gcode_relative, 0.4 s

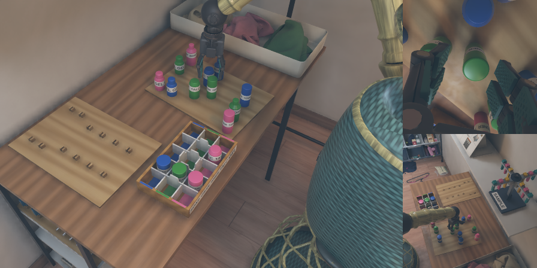R 695 -74 926, -1 1 -100, -83 -56 0, 60. Camera 58 753 1726, 42 -53 -74, -76 -65 3

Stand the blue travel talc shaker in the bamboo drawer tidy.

G91 G1 X41.7 Y-45.3 Z-1.3 A0.0 B0.2 C-11.9 S60.1
